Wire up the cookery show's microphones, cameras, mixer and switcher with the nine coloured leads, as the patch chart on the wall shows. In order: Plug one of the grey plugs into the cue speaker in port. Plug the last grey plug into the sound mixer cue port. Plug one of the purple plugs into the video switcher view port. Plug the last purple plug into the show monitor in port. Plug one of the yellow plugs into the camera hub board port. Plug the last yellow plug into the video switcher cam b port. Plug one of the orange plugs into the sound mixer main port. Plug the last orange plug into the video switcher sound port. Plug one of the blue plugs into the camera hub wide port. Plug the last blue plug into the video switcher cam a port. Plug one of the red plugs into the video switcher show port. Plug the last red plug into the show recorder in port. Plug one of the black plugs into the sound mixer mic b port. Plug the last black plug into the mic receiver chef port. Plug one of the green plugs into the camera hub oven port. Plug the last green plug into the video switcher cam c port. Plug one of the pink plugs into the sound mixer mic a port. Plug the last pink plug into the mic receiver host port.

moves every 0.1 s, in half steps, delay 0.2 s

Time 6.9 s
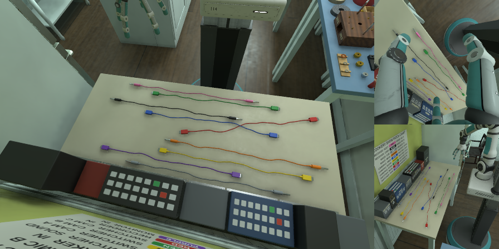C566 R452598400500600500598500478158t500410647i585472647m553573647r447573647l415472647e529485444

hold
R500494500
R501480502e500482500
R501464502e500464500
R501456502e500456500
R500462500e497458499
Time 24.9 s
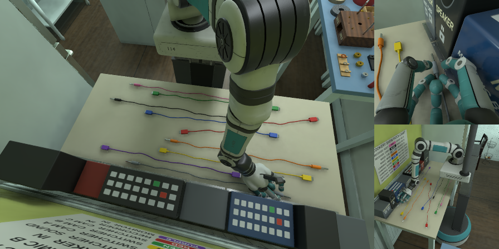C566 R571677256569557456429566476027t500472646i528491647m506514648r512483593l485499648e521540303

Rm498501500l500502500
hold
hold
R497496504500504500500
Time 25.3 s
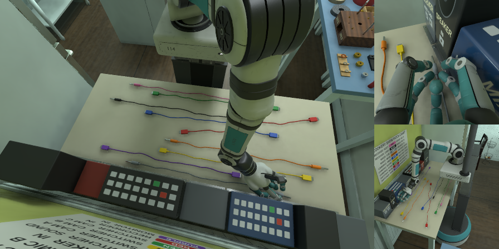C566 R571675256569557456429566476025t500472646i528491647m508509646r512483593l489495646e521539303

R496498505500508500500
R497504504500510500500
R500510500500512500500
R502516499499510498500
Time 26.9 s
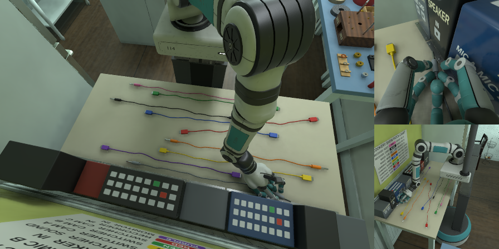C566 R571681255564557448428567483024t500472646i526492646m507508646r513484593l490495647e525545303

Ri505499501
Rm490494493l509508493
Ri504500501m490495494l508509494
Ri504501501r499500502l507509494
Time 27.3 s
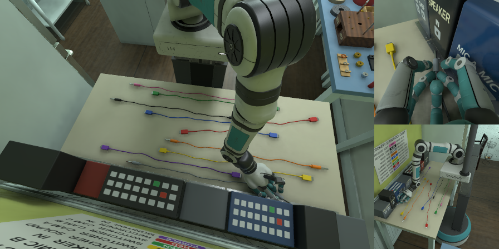C566 R571681255564557449427566483023t500472646i527490647m506505645r513483593l493495645e525545303

Ri503502501m490496494r499500503
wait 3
R498498501
R498490501
R500472504500502500500i500501500r500501499
R502454508500504500500m491493493l510507493
R509446513500512500500i500499499m491491492l512506492
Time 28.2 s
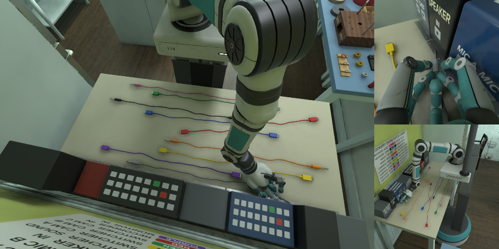C566 R571680255564558449427566483023t500472646i527492647m505507645r512483595l491497645e526542304

R515448524500520500500
R525458534499528498500i500499500m490491491l512507491
R528468539499534498500
R530472543500536500500
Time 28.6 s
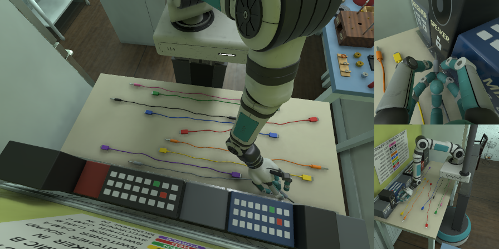C566 R574669260556557440426567494022t500472646i527491646m505507645r512484593l491497645e533532310

R530472543500538500500
R529476541498538501500
R529480536498538501500
R529484528500538500500
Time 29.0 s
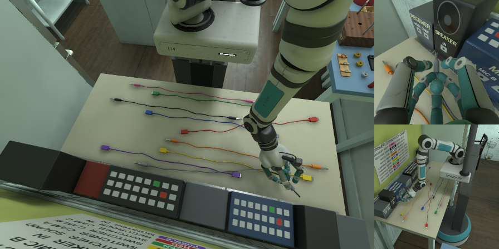C566 R580664267541557429427567512022t500472646i527491647m505507644r512484593l491497645e549526323

R526492518500540500500
R524500510500540500500
R525504504500538500500
R525504500501538502500
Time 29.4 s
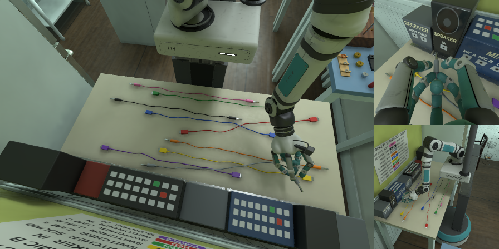C566 R585662271519557420433567532022t500472646i527491647m505507644r512484593l491497645e560526334

R522504499501538502500
R520506498498536501500
R515510494500530500500
R509512488500522500500
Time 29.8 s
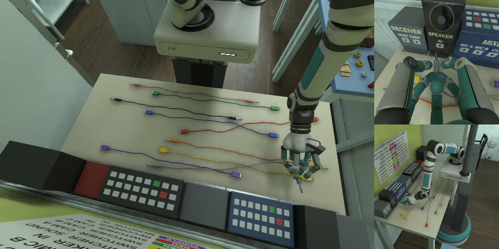C566 R590663271496557418444566549022t500472646i527491647m505507644r512484593l491497645e567531340

R503514480500514500500
R496518477500508500500
R494516476
R493512483
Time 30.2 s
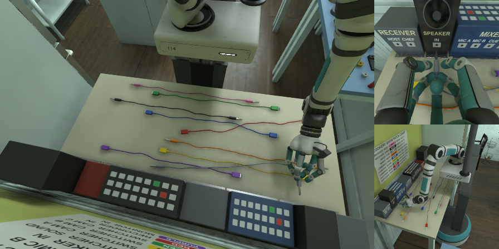C566 R592666268484557420451566557022t500472646i527491647m505507644r512484593l491497645e569536339

R497506490
hold
hold
hold
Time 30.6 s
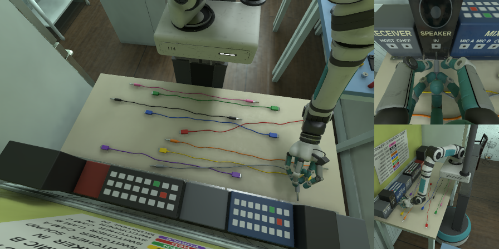C566 R591669264484557420452566557022t500472646i527491647m505507644r512484593l491497645e568539337

hold
hold
R498498501
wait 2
R496498497496500500500
R497498495494500501500
R497498490492502502500
R498498488490502503500
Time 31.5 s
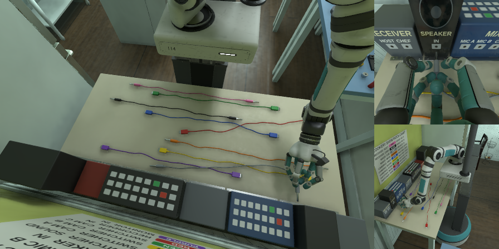C566 R590669264483556419452567556022t500472646i527491647m505507644r512484593l491497645e568540337

R497500486492502502500
R497498486
R495496487497500499500
R494498489
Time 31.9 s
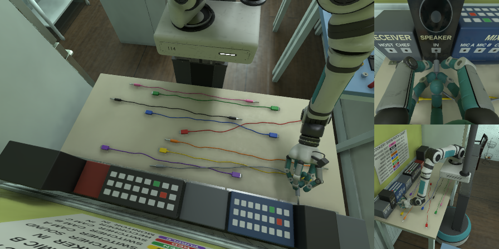C566 R590669260481551416451569553022t500472646i527491647m505507644r512484593l491497645e569543336

R496498493
hold
R498498501
hold
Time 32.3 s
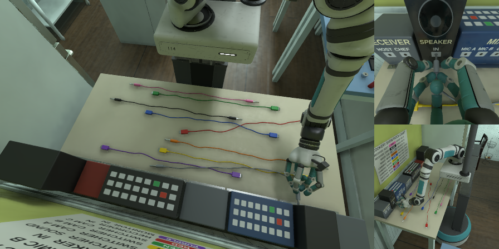C566 R590669258482551416451570553022t500472646i527491647m505507644r512484593l491497645e568543335

hold
R497498499
R497496495
R496496489
R495496482
R492496477
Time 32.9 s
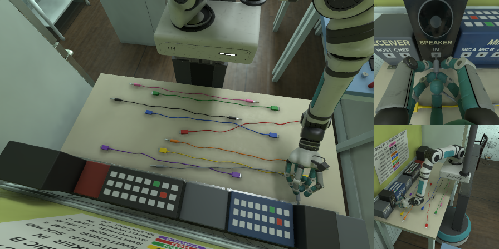C566 R590669257482551416451570553022t500472646i527491647m505508644r512484593l491497645e568544334

R491496475
R491494475
R492496473
R491496471
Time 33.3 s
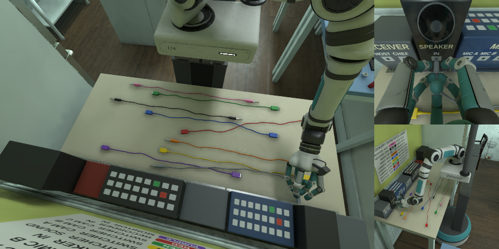C566 R589668254482551416451570553023t500472646i527491647m503510644r512484593l490499645e566544333

R492498477
R493498483
hold
R495500487
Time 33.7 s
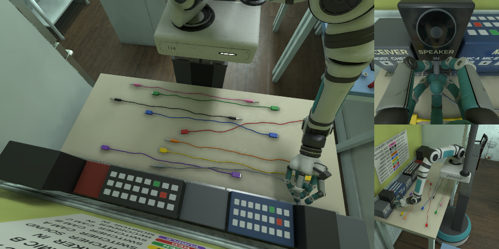C566 R588668252482551416451569553024t500472646i527491647m503511644r512484593l489500645e565544331

R495502491
R496502497
R497502504
R498502505
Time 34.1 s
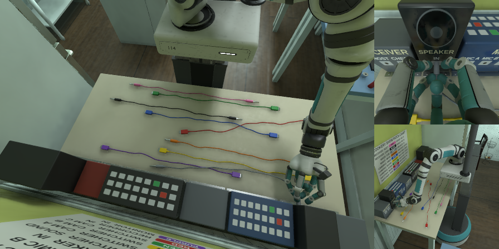C566 R589668252482551416451570553023t500472646i527491647m503510644r512484593l490499645e566544332

R498500505
Rm490491492l512507492
hold
Rl512508492
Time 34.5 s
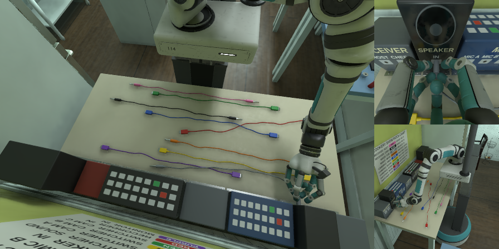C566 R589669252482551416451570553022t500472646i527491647m504508644r512484593l491497645e566544332

hold
Rm503504500l496499500
Rm504506500l494498500
Rl493498500
Rm503505500l493498500
Rm500500501l499500501
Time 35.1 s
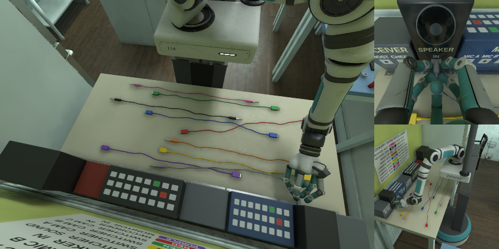C566 R589669253482551416451570553026t500472646i527491647m507512644r512484593l487496644e566544332

Rm498496501l503501501
Rm497494500l506502500
Rm498496501l504501501
Rm500499502
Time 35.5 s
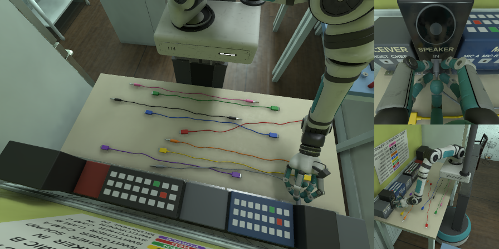C566 R589669253482551416451570553025t500472646i527491647m507511645r512484593l487496646e566544332

hold
hold
R498490505
R498482508
R490474515500504500500
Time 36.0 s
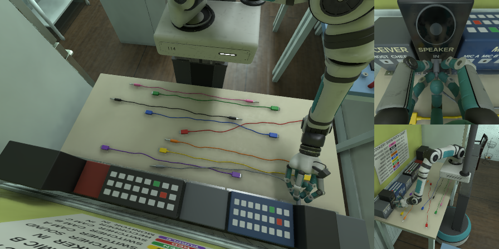C566 R589669253482551416451570553025t500472646i527491647m507510647r512484593l488496646e566544332

R478470519500508500500
R457472521502514499500
R434480525504522498500
R414488527504528498500
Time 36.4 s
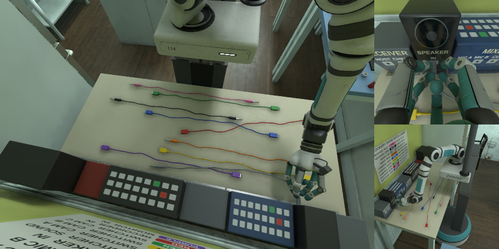C566 R585664256479551417454570555025t500472646i527491647m507510647r512484593l489496646e565537334

R403492528504530498500
R398496526504532498500
R398496526504532498500
R398494526504534498500
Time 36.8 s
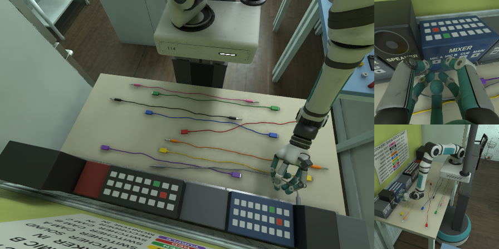C566 R567661261464554424467569564025t500472646i527491647m507510647r512484593l489496646e561532332

R399494528504534500500
R399498528504532500500
R401500527502532499500
R399502528502532499500
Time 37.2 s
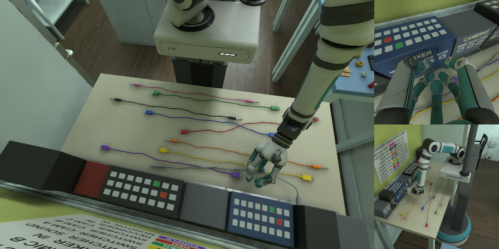C566 R544661267447556436484567573025t500472646i527491647m507510647r512484593l489496646e555528328

R398504526500532500500
R398506526500532500500
R399506528501532502500
R401506527501532502500
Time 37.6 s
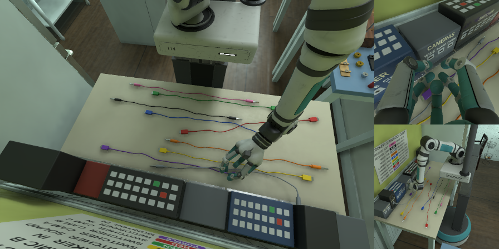C566 R522662273434557451502567575025t500472646i527491647m507510647r512484593l489496646e547527321

R401508527500532500500
R399508528500532500500
R401508527500532500500
R410514522500528500500
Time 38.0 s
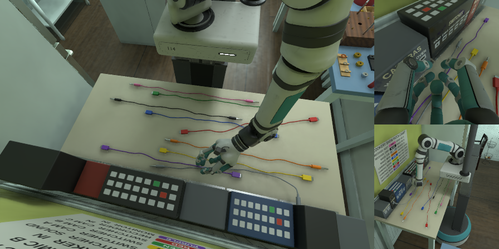C566 R501664279425558468520566572025t500472646i527491647m507510647r512484593l489496646e537528314

R421520518500522500500
R440528512498514501500
R457532505498508501500
R473530501
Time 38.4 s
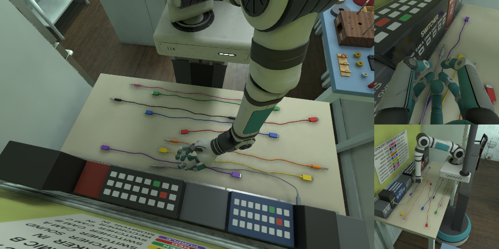C566 R482668283420558483533566567025t500472646i527491647m507510647r512484593l489496646e526532307

R484522500
R494510501
R496502502
hold
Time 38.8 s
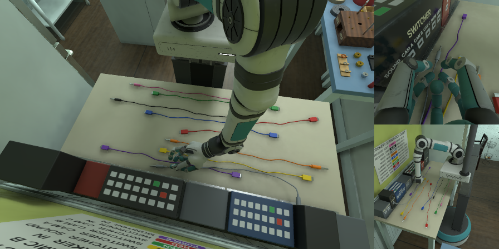C566 R477674283419557485535567566025t500472646i527491647m507510647r512484593l489496646e524537305

hold
hold
R490498499
R478500498
R463506495502498499500
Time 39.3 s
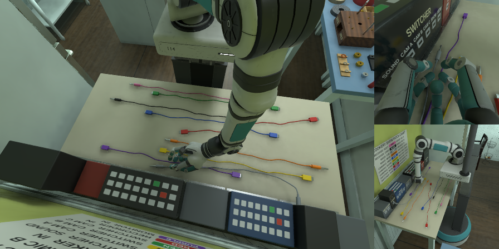C566 R476674283420557484534567566025t500472646i527491647m507510647r512484593l489496646e523537305

R453510494
R455516493500498500500
R463524495
R478526498
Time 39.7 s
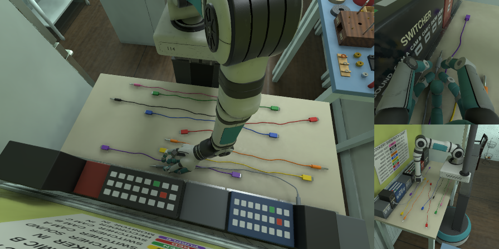C566 R468677281420558484534566567025t500472646i527491647m507510647r512484593l489496646e515539302

R488522500
R494514501
R496508502m499503500l498501501
Rm498506501l496503502
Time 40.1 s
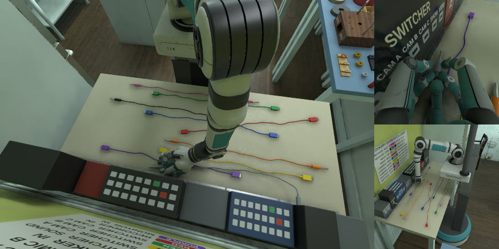C566 R465681281420557484534566567024t500472646i527491647m508507646r513483592l491495646e513544300

R496506502m497509502l494506503
Rm495511502l491507503
Rm495513503l489508504
Rm488498496l504510497
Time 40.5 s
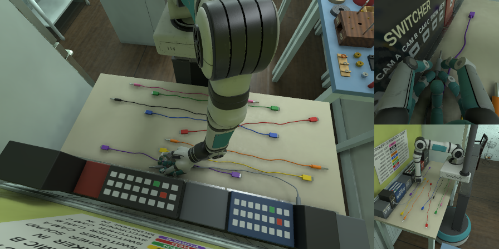C566 R465681280420557483533566567025t500472646i527491647m508508646r513483592l491495646e513544300

Rm488491491l512509491
hold
Rm490494493l508508493
Rm489496494
Rl507509494
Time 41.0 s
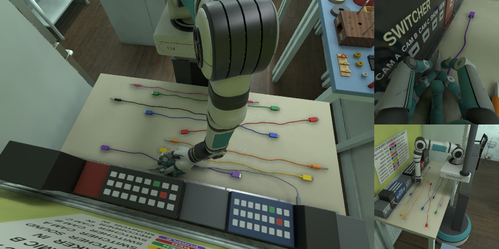C566 R465681281420558484534566567023t500472646i527491647m508506644r513483591l494496644e513544300

hold
hold
Rl506509495
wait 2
R496498502
R497488504
R502472504498498501500
R515456506498494501500
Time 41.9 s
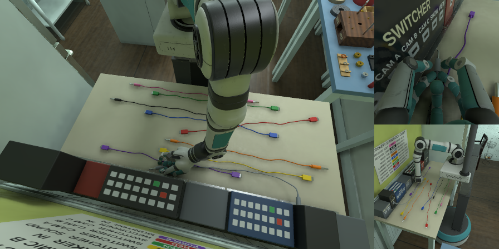C566 R464680281420558484534566567023t500472646i527491647m506508645r512483592l492498645e513543301

R535448510500486500500
R556450515500478500500
R579458519500470500500
R595468523501464502500
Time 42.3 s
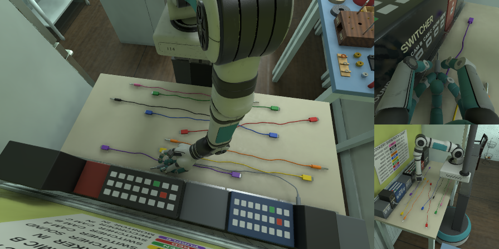C566 R470672282422558478529566569023t500472646i527491647m505509645r512483593l491499645e519533305

R602474524500462500500
R601476522500462500500
R600476520500462500500
R598480517500462500500
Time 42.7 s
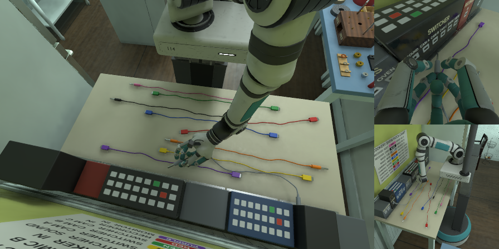C566 R491665285430558458509566575023t500472646i527491647m505509645r512483593l491499645e536527314

R598486508500462500500
R596492500500462500500
R595498491499460498500
R593504486499460498500
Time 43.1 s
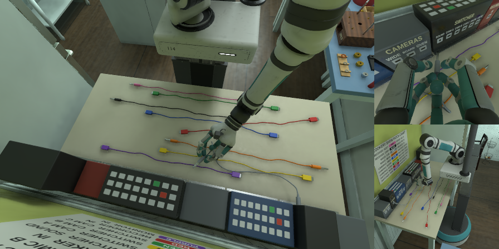C566 R513662287444557440487566574023t500472646i527491647m505509645r512483593l491499645e550524325

R591506482502460499500
R591506482502462499500
R585506481499464498500
R575508479499466498500
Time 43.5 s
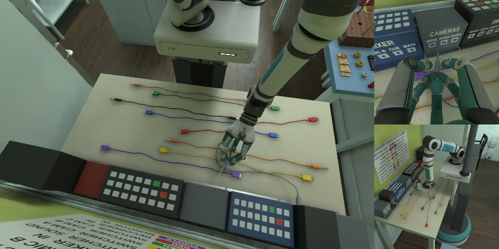C566 R534663283464558426466566568023t500472646i527491647m505509645r512483593l491499645e556525331

R554512477500474500500
R533514473500484500500
R512516473499492498500
R498518476
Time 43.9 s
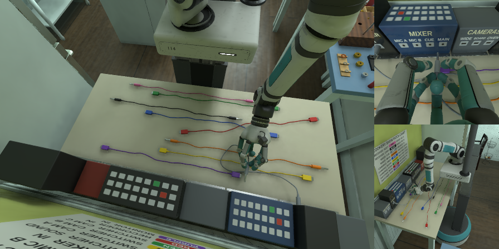C566 R550665278481557420452566559023t500472646i527491647m505509645r512483593l491499645e558528331

R493514483
R496506489
hold
R498498501
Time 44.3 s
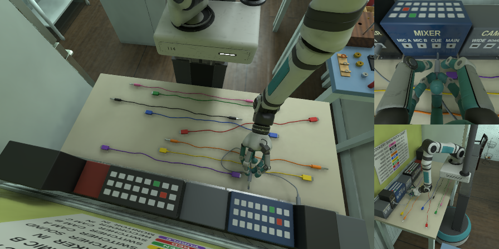C566 R550669273483557420452566558023t500472646i527491647m505509645r512483593l491499645e557531327

hold
hold
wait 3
R497500499496498500500
R498500496492496502500
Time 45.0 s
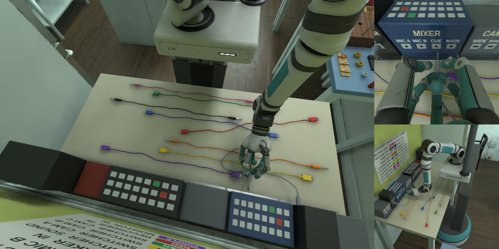C566 R550669273483557420452566557023t500472646i527491647m505509645r512483593l491499645e557531327

R498500492486496503500
R498500488481496503500
R495502487484496504500
R495500487488496502500
